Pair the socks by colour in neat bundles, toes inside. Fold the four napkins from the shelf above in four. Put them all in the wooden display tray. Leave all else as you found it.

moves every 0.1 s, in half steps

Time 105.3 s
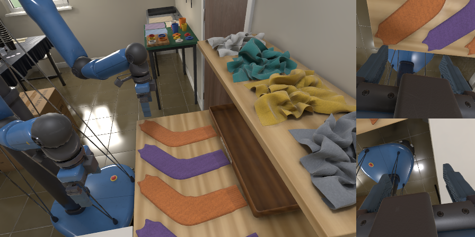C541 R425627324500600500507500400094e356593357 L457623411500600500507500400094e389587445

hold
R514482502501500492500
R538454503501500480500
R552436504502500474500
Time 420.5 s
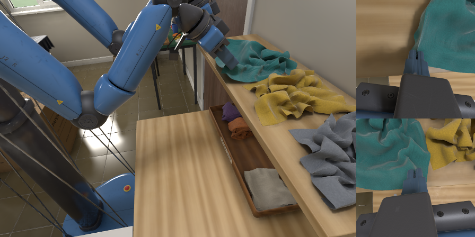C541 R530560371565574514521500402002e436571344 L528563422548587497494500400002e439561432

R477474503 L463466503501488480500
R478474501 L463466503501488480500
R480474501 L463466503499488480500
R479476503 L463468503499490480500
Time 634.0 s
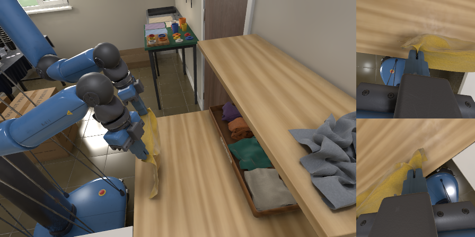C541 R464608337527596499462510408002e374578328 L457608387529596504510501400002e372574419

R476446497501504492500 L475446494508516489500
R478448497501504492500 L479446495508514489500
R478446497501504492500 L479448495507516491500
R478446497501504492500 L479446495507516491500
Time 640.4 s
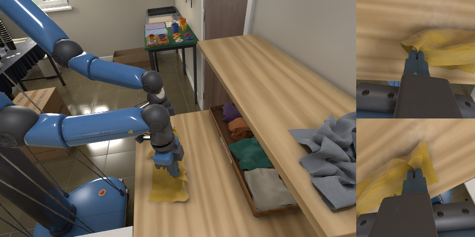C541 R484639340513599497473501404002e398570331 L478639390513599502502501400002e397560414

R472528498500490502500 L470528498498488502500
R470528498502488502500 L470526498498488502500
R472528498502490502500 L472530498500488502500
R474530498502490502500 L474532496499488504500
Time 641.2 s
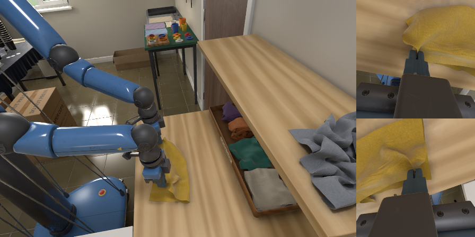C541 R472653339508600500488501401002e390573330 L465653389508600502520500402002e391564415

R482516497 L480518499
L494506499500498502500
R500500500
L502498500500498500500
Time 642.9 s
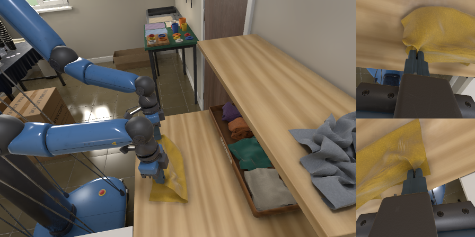C541 R472645339511599499482501402002e387575330 L465646389507599487519486403002e388567420

R510452499499512496500 L514452500477504503500
R500454498501510494500 L502454498473500506500
R488456496503508494500 L490456499470496510500
R484458498503506494500 L486456498470494512500
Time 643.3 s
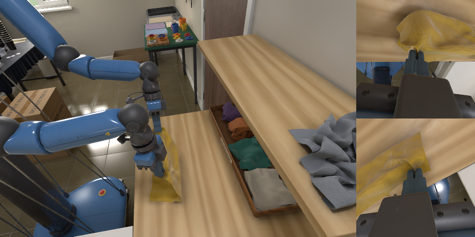C541 R473633338515599498473502404002e384575329 L467634389502594465520465408002e387568424

R484456498503506494500 L484456498470494512500
R484456498503506494500 L484456498470494512500
R484458498501506494500 L486456498472494514500
R484458498501508494500 L488456498472494514500
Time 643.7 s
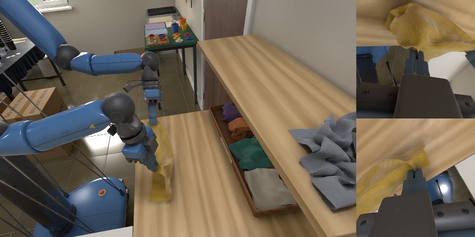C541 R469623338520598499469505405002e379577328 L463624388496583445528448419002e387569428

R484458498503508494500 L488454498470494512500
R486458496503506494500 L486454498470494512500
R484458496503506494500 L486454498470492514500
R480458497503506494500 L484454498471490516500
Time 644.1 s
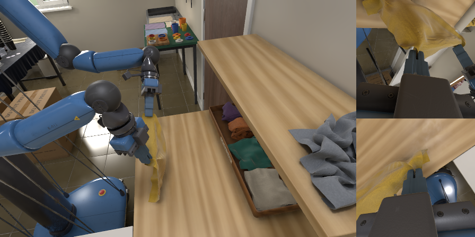C541 R466614337524597500464509407002e374578328 L461614388492568427538434435002e386569432

R480458497501504494500 L484454498475488521500
R478460497501504496500 L484454498476486523500
R478460497501504494500 L482454497474484523500
R478460497501504494500 L484454498475484521500
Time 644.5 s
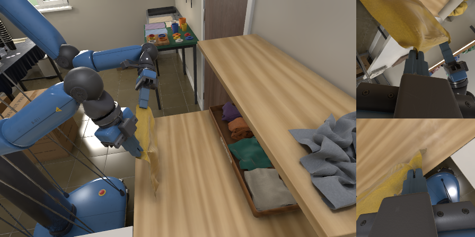C541 R461605336529596500462511408002e370578327 L457603387491551415555431453002e382571434

R478460497501504494500 L484452498475486521500
R478458497501504494500 L484452498475486521500
R478460497501502494500 L484452500474486523500
R479460495501502494500 L484452500476486523500
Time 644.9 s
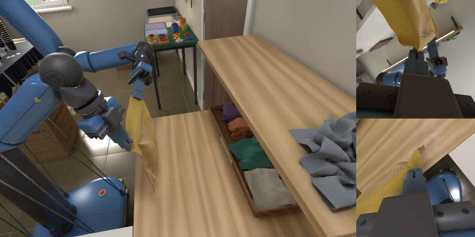C541 R456596336534594500460514409002e367579327 L453593387494533406570434473002e378573436

R480462495501504494500 L486456498477486521500
R488476498 L492474499486490512500
L498492502
L500498500498500500500
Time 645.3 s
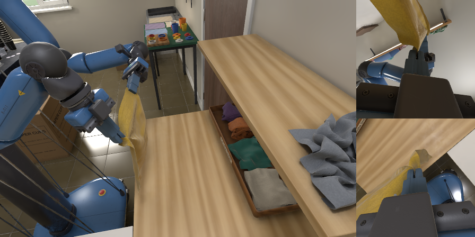C541 R453590335536593500459516410002e365579327 L451587387498523403578439484002e373574436

L502500500
hold
hold
hold
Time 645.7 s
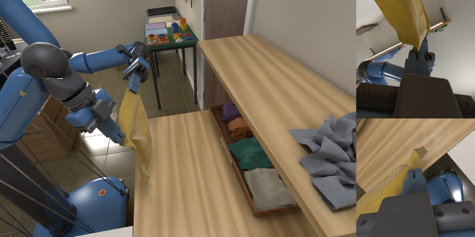C541 R453591335536593500459515410002e365579327 L452587387498522402578439485002e374574436

hold
hold
hold
hold
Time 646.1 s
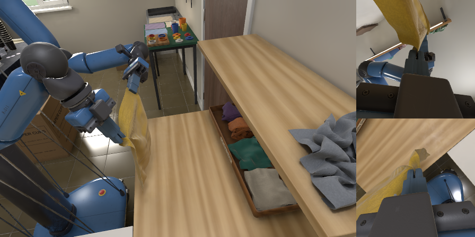C541 R453590335536593500459516410002e365579327 L452587387498522402578439485002e374574436

hold
hold
hold
hold
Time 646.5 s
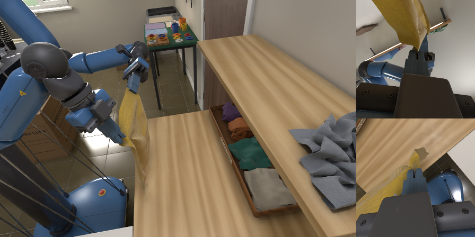C541 R453590335536593500459516410002e365579327 L452587387498522402578439485002e374574436

hold
hold
hold
hold
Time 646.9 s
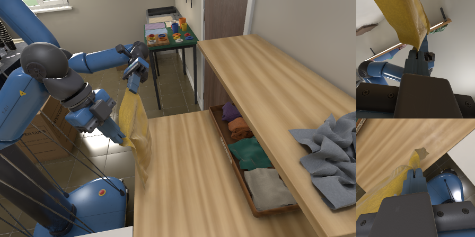C541 R453590335536593500459516410002e365579327 L452587387498522402578439485002e374574436

hold
hold
hold
hold
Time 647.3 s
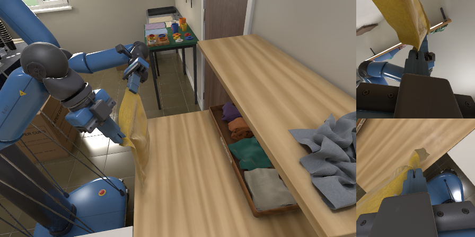C541 R453590335536593500459516410002e365579327 L452587387498522402578439485002e374574436

hold
hold
hold
hold
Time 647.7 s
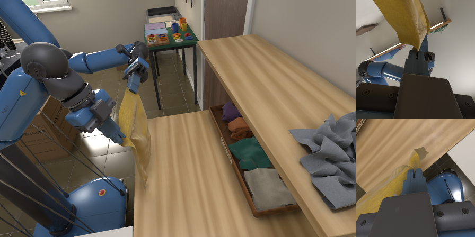C541 R453590335536593500459515410002e365579327 L452587387498522402578439485002e374574436

hold
hold
hold
hold
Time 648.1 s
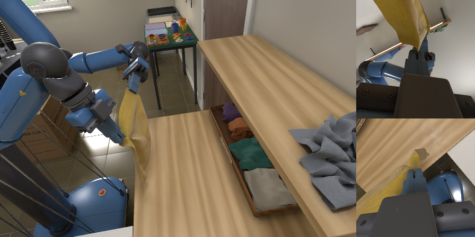C541 R453590335536593500459516410002e365579327 L452587387498522402578439485002e374574436

hold
hold
hold
hold
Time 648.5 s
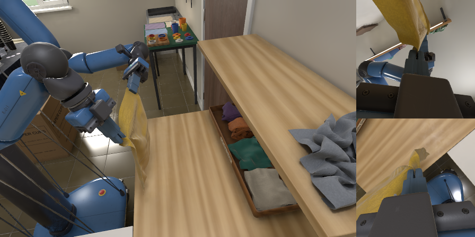C541 R453590335536593500459516410002e365579327 L452587387498522402578439485002e374574436

hold
hold
hold
hold
R500516498499500504500 L500516500
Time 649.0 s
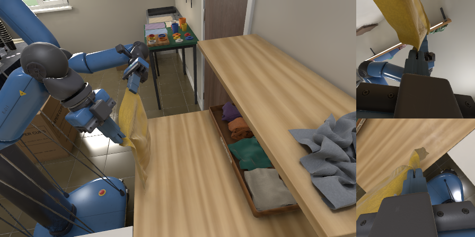C541 R453591335536593500459515410002e365579327 L452587387498522402578439485002e374574436

R500530498499500508500 L500530500
R500536500499500508500 L500534500
R500536500501500508500 L500534500
R498536500501500510500 L500534502
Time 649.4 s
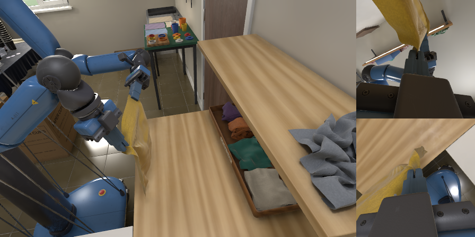C541 R453599335529596500458512410002e365579327 L452595387498522402578439485002e374574436

R502534500501500508500 L502536502
R512536502499500506500 L510540501503500496500
R520540503499498506500 L518542503503500490500
R524542503499496504500 L524544503504500488500
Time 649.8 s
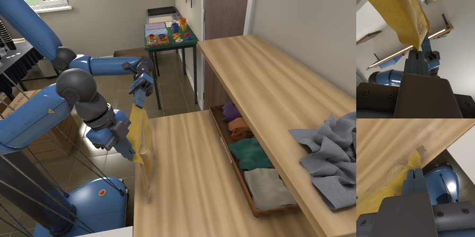C541 R456608336524597500459510409002e367579327 L454604387498523403575436484002e377573436

R524542503499496504500 L525542506506500489500
R526532504499496504500 L523536505510502485500
R526524504500496502500 L524528503515506482500
R526522504500496502500 L522524503517508482500
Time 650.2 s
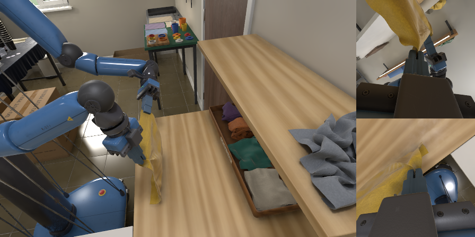C541 R462615337521598500461508408002e372578328 L460612388498531405566429476002e384570437

R526520504 L522524503517508482500
R526520504498498502500 L524524503517506480500
R526520504498496502500 L524524503517506480500
R526522504500496502500 L524526503517508480500
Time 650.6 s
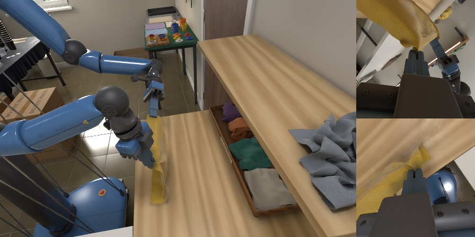C541 R468620337520598500464507407002e378577328 L465618389499543410554424463002e390567436

R524520503 L522522503515508482500
R514512502500498500500 L514512502510504489500
R504502501
hold
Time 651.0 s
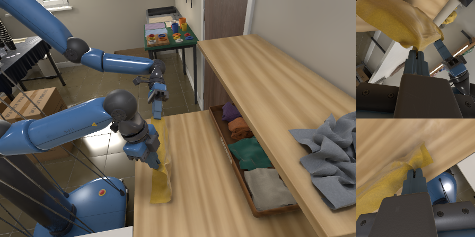C541 R471622338519598500465507407002e381576329 L468620389499548412547423457002e393565436

hold
hold
hold
hold
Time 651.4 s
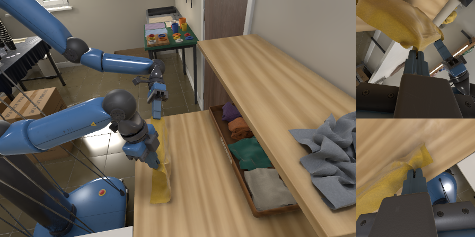C541 R471622338519598500465507407002e381576329 L468620389499548412547423457002e393565436

L500500500
hold
hold
hold
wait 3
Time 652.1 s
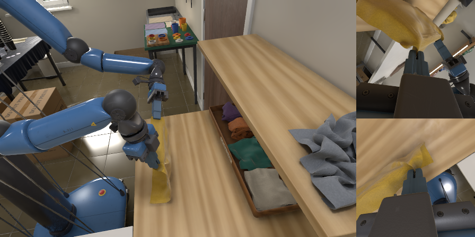C541 R471622338519598500465507407002e381576329 L468620389499548412547423457002e393565436

R488484496500502498500 L488486498498500502500
R477470493500504498500 L479472495493498503500
R471464492500506498500 L473466492493498503500
R469464491501506496500 L471466492494498501500
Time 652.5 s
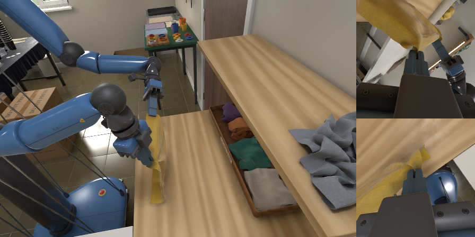C541 R466616337521598500462508408002e377577328 L463614388500545411549423461002e387568435

R471466492501504496500 L473468492494498501500
R473468490500504498500 L475468492492498503500
R477464489500504498500 L477470491493498505500
R476464486501502496500 L478474487497500506500
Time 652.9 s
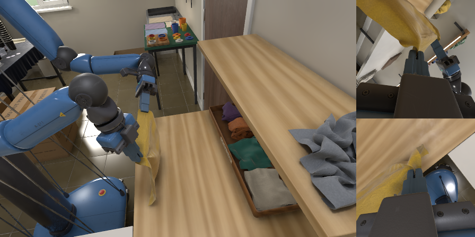C541 R460608334524597500460509409002e372578327 L458608386500541409552422465002e379572435

R476464484501502496500 L476474484499500504500
R478466485501502496500 L476476484499500504500
R484478484 L484484484
R495492481 L494494483
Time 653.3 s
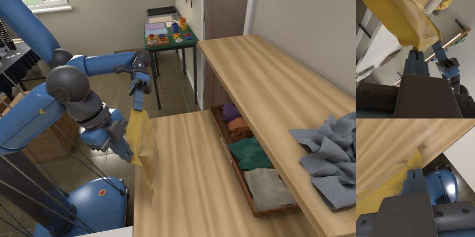C541 R456602331526596500459511409002e368579327 L453603382499541409554423465002e375574434

R501500480 L501500482
R501500480 L501502480
R499500480 L501500480
R499500480 L499498482
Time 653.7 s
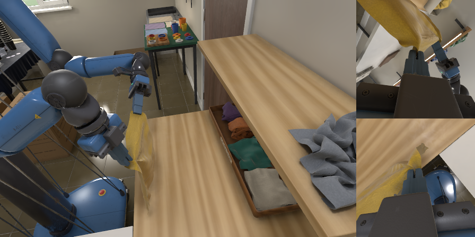C541 R456603326526597500459511409002e368579326 L454604378499541409554423465002e375574432

R497500479 L497498481
R499498482 L497500481
R500498488 L499500490
hold
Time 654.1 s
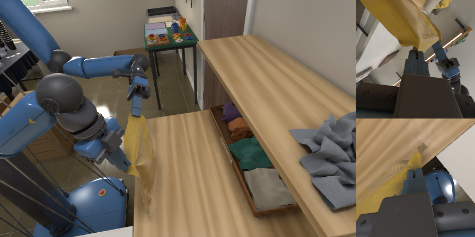C541 R456602323526597500459511409002e368579326 L453604374499541409554423465002e374574431

hold
hold
hold
hold
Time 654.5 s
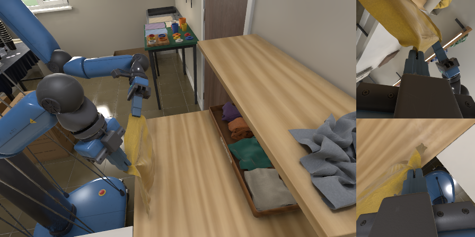C541 R456602323526597500459511409002e368579326 L453604374499541409554423465002e374574431

hold
hold
R500500500
hold
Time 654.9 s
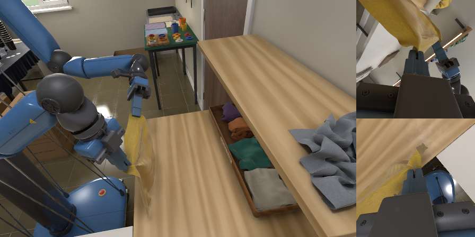C541 R456603323526597500459511409002e368579326 L453604374499541409554423465002e374574431

R500506498 L502504498
R505516493 L505514493
R508524487 L506520489
R508526485 L508522487
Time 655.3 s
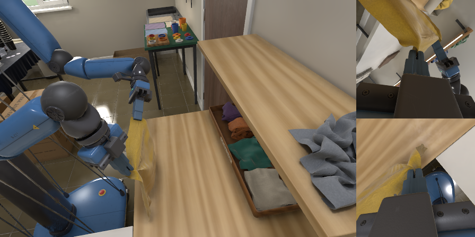C541 R457606321526597500459511409002e368579325 L455607373499541409554423465002e376573431

R512526488 L512522488500500498500
R518526490500500502500 L518522490501500496500
R522524491499498504500 L523522493
R523524493499498504500 L523522493503500496500
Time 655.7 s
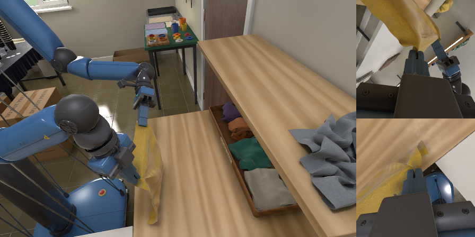C541 R461612319524597500460510409002e370578325 L459612370499541409552422465002e380572430

R525524496499498504500 L525520498503500494500
R528524502497496504500 L526522504505502493500
R529524506497496504500 L527522506507502491500
R529524508500496502500 L527520508509502493500
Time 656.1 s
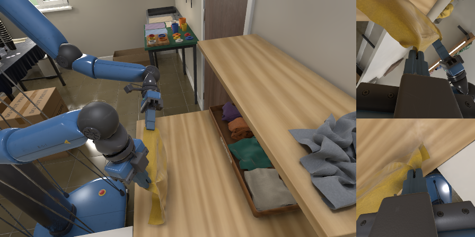C541 R468618319521598499462508408002e376577325 L465617371501545410548421461002e387568429

R529524508500496502500 L529520508509502493500
R529524508500496502500 L529522508507502491500
R523518507500496502500 L521516505505502493500
L510506503
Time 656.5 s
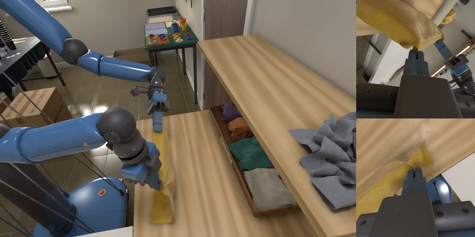C541 R473623321519598500465507407002e382576325 L470621372502549413543421457002e394564429

R500500500 L502500502502500500500
L498498500
hold
hold
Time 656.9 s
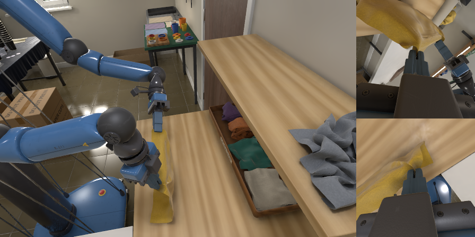C541 R473623321519598500465507407002e382576325 L470621372502549413543421456002e395564429

hold
hold
hold
hold
hold
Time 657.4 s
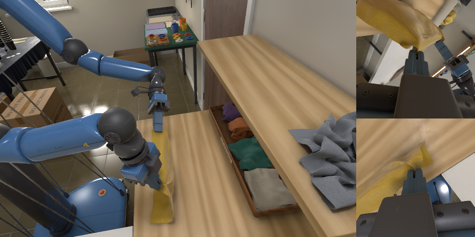C541 R473623321519598500465507407002e382576325 L470621372501549413543421456002e395564429

R481470503501502496500 L483470506497498504500
R464440509501504492500 L466440511493498509500
R456428512501504490500 L456428512490498511500
R456428512499504492500 L456426512490498511500
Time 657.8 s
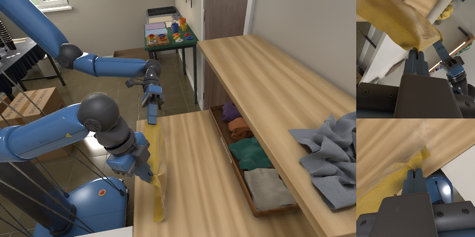C541 R467612323524597500463509407002e376578325 L465611374500546411548422460002e386569430

R458430512499506492500 L458428512490498511500
R458436512501506492500 L460434512491498509500
R454462511501502494500 L454460511495498505500
R448490511 L448488513497500504500
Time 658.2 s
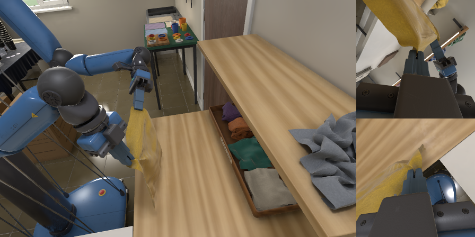C541 R457600325530595499461512409002e367579326 L455598377500541409553423465002e375574432

R442502512500500498500 L442500512
R442502512 L440502511
R442500512 L442502512
R442502512500500498500 L444502512
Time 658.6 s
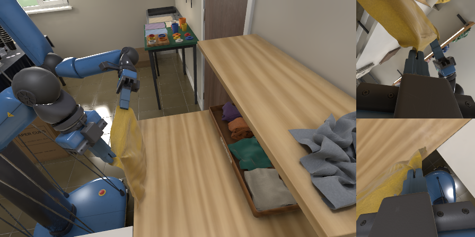C541 R444600328531595499461512409002e354579326 L442598379499541409554423465002e363577433

R444502510 L444502512
R448506509 L448506511
R467524505500500502500 L467524507
R488544502501500508500 L486542502
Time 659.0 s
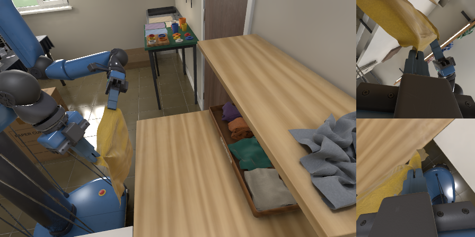C541 R434602330532595499461512409002e342578325 L431601382499541409554423465002e352579433

R496552499501500510500 L496550499
R500552498501500510500 L500552500
R498552500501500510500 L500552500
R496550499501500510500 L496550499
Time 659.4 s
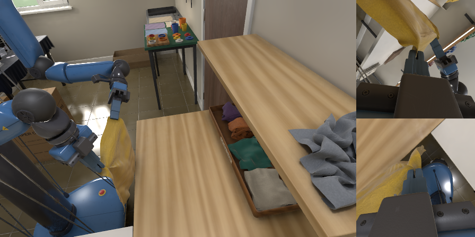C541 R433614330524597500461510409002e342578325 L431612381499540409554423465002e352579433

R494550499501500510500 L494548501
R498546500499500510500 L498546502
R516528502 L518528503500500498500
R536510505 L536510505503500496500
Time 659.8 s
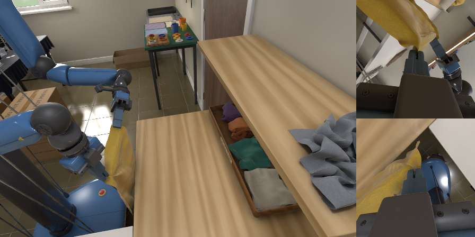C541 R434623330518598500460507409002e345578325 L431621381499540408553423466002e355579433

R544502506 L544502506
R544500504 L544502506500500498500
R544500504 L543500508501500496500
R542500506 L541500508
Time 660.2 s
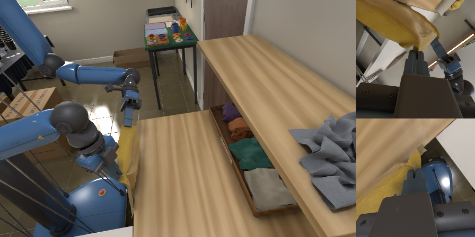C541 R444624331518598500460507409002e354579326 L441622383500541409552422465002e364577434

R540500506 L542500506501498496500
R542500506 L542500506501498496500
R544500506 L542500506503500496500
R544500506 L544502506
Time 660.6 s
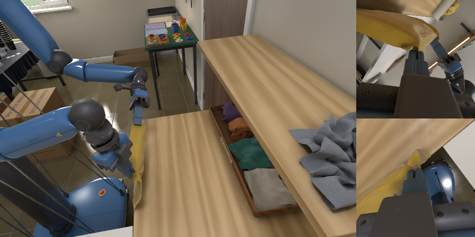C541 R453624333518598500460507409002e364579326 L450622384501542409550421464002e374574434

R542500504 L544502506500500498500
R542502504 L542500506501500496500
R542502506 L542500506
R538500505 L539500508503500496500
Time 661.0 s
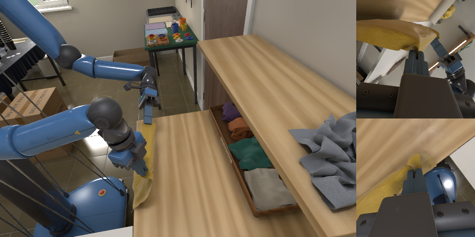C541 R463625334518598500460507409002e373578327 L460623385502542409548420464002e385570435

R524498503 L523500505
hold
hold
hold
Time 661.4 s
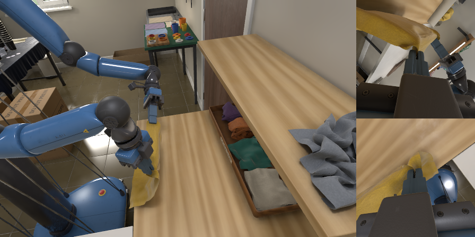C541 R466625335518598500460507409002e376577328 L463623386502543410547420463002e388568435

L498498500
hold
hold
hold
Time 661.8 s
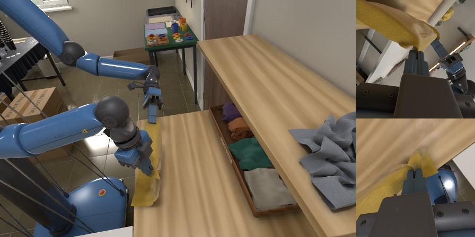C541 R466625335518598500460507409002e376577328 L463623386502543410547420463002e388568435

hold
R498500500500502500500
hold
R506500501500500500500 L504500503507500497500
